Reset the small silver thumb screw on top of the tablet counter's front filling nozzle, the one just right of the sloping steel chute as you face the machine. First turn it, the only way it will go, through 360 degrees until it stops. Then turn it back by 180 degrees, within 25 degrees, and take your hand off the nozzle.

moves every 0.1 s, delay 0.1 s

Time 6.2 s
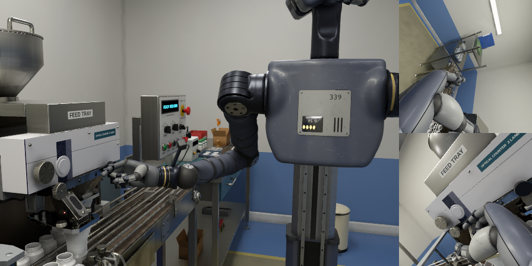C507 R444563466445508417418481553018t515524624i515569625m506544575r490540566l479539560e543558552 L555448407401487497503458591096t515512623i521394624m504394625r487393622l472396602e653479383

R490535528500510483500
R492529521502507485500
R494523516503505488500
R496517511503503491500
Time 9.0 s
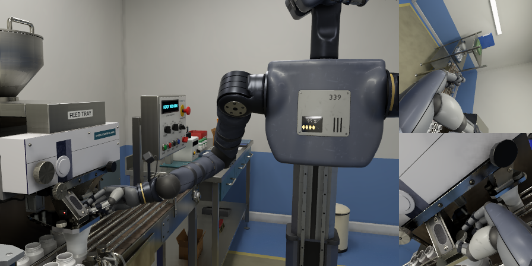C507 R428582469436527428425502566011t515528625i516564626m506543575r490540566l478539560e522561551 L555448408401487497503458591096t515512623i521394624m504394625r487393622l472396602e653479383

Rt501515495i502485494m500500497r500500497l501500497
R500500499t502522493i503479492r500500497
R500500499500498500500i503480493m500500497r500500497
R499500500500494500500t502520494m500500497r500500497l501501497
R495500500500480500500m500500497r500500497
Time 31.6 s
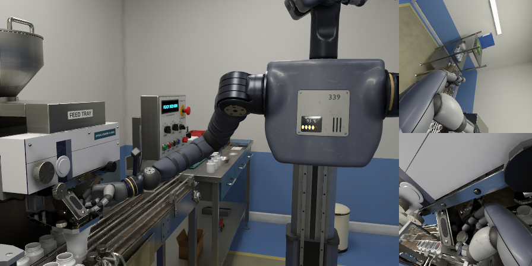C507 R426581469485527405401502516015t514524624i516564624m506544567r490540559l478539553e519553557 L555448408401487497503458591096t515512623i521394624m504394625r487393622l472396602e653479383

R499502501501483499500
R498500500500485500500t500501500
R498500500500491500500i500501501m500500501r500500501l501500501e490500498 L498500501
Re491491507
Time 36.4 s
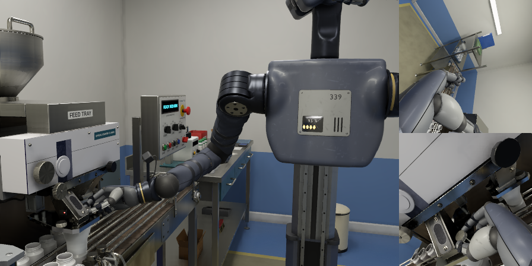C507 R427582469437528427425502566010t514528624i515562626m507545563r490542556l478542551e519559552 L555448408401487497503458591096t515512623i521394624m504394625r487393622l472396602e653479383

R498500500500490501500t500497500i500501499
R496500502500478501500t500496500i500501500
R495500502500473500500t500495500i500502500
R495500503500473499500t501504500i500501500m499498512r500499510l501497508
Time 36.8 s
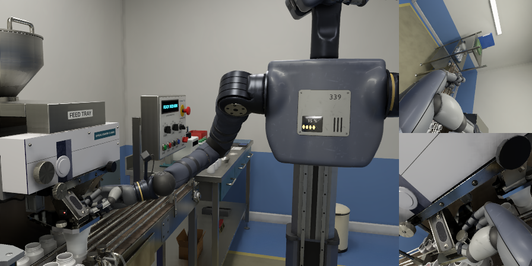C507 R427582469457527414411501545016t514524624i515565626m507545562r490541556l478542551e517550559 L555448407401487497503458591096t515512623i521394624m504394625r487393622l472396602e653479383

R496500502500480499500t501506500
R499501501500490500500
Rt500502499i500497499
R500500499500502500500t501508498i501491498m500501499r500501499l500500499
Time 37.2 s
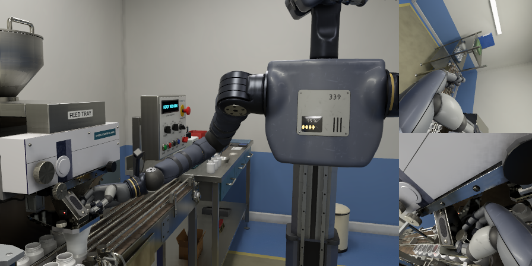C507 R427582469474527407404502527012t515528625i515566625m506543574r490540566l479539559e517548560 L555448408401487498503458591096t515512623i521394624m504394625r487393622l472396602e653479383

R501499498500510500500t501515495i502484495m500500497r500500497l500500498
R502499497500519500500t502520493i503480493m500500497l501500497
R503500496500524500500m500500497r500500497e497515490
R503500496500525500500t503520494m500500497r500500497l501501497
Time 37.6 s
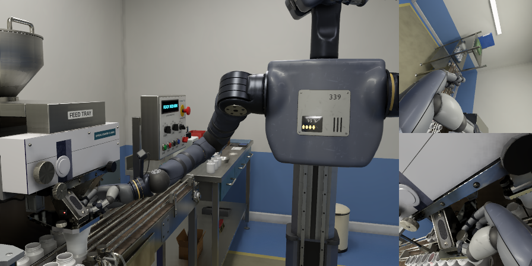C507 R427582469454527416413502549009t515529623i515562625m506543571r490540563l479539556e516550559 L555448408401487498503458591096t515512623i521394624m504394625r487393622l472396602e653479383

R503500497501521500500m500500497r500500497
R502500498501514500500m500500497r500500497l500500498
R501500499500507500500m500500497r500500497l500500498
hold
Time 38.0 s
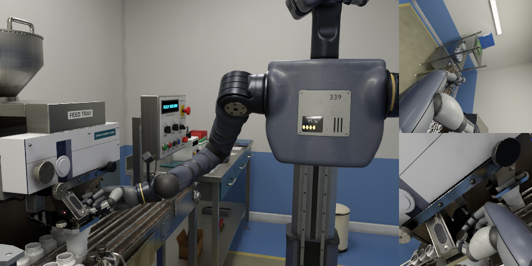C507 R427582469437528428425502566009t515530624i515563625m506543567r491540560l479540554e517557553 L555448407401487497503458591096t515512623i521394624m504394625r487393622l472396602e653479383

R499500499m500500497r500501498l500501498
hold
Rt502516495i502485495
R500500500t501506499i501494499m500500501
R501500501t500499500i500501500r500499501l500499501
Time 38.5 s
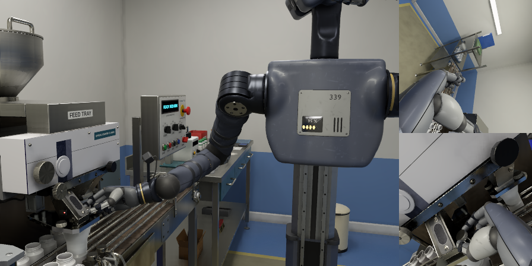C507 R427582469436528428425502567009t515530624i515563625m506543564r491541557l479541552e518558553 L555448408401487497503458591096t515512623i521394624m504394625r487393622l472396602e653479383

R503500503500500500500t500498500i500502500
R506499507500499500500t500501500i500499500m500500501
R512496512500497500500t500499500i500500499
R519493516500494500500t500496500i500503500m500500502r500500502l501500502
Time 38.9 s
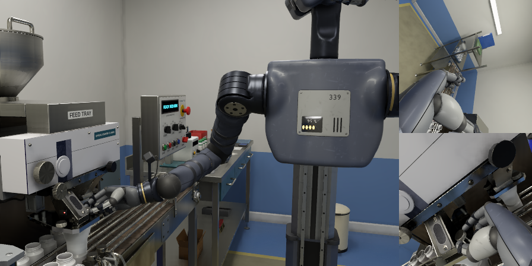C507 R429582470437528427425502566011t515529624i515564625m506543565r491540558l478540553e521556555 L555448407401487497503458591096t515512623i521394624m504394625r487393622l472396602e653479383

R527490514500492500500t500487500i500513500m500500502l500500503
R534489510500491500500t501496500i500505500m500500502r499501504
R536488504500491500500t501491500i500510500m500500506r499500504
R535488499500492500500t500497500i500503500m500500506r500500504l500500502e532482508
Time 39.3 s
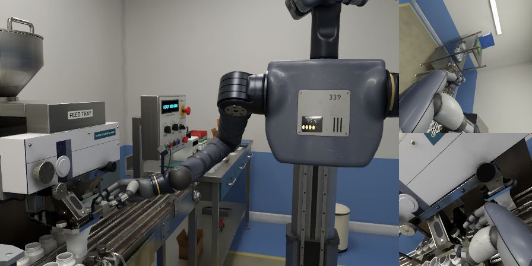C507 R440578475445528422419502558023t515520624i515573625m506543567r491540561l478540555e529547561 L555448408401487498503458591096t515512623i521394624m504394625r487393622l472396602e653479383

R528490496500494500500t500489500i500511500r500500502e531492501
R520493496499496501500t500487500i500513500m500501502r500500502e527499496
R510497497l500500502e515501497
R503499499500499500500m500500501e506500499
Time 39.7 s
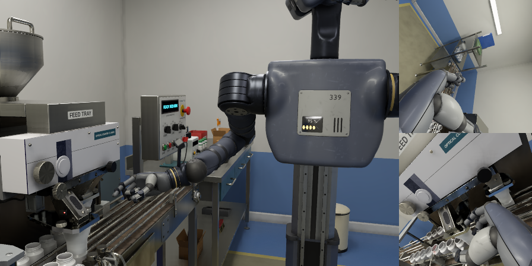C507 R452574474452528417414502551038t515510624i515584625m506543573r490540565l478539557e542542563 L555448407401487497503458591096t515512623i521394624m504394625r487393622l472396602e653479383

hold
Rl501500501
hold
hold
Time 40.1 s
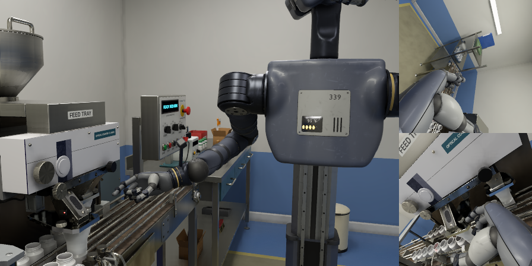C507 R453574473452528416413502550047t515504624i515589625m506543574r490540566l479539559e543542562 L555448408401487497503458591096t515512623i521394624m504394625r487393622l472396602e653479383

hold
hold
hold
hold
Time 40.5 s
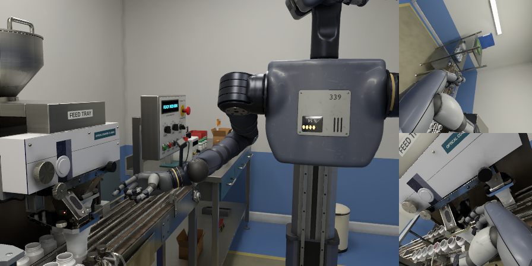C507 R453573473452528416413502550047t515504624i515589625m506543574r490540566l479539559e543542562 L555448407401487497503458591096t515512623i521394624m504394625r487393622l472396602e653479383

hold
hold
hold
hold
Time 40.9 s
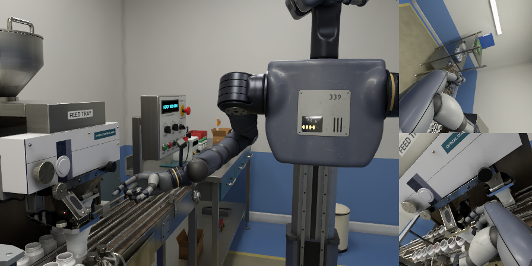C507 R453573473452528416413502550047t515504624i515589625m506543574r490540566l479539559e543542562 L555448407401487497503458591096t515512623i521394624m504394625r487393622l472396602e653479383

done
